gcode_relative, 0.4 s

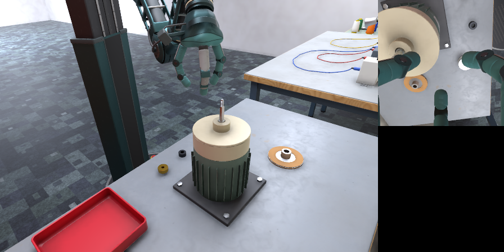R 411 -336 1011, -1 0 -100, -41 91 0, 57, tips 0 -37 152, 32 18 152, -32 19 152. Base. Camera 568 -851 1224, -30 80 -53, 94 32 -5

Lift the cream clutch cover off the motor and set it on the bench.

G91 G1 X51.0 Y-33.6 Z5.2 A-0.3 B-0.2 C1.3 S57.3
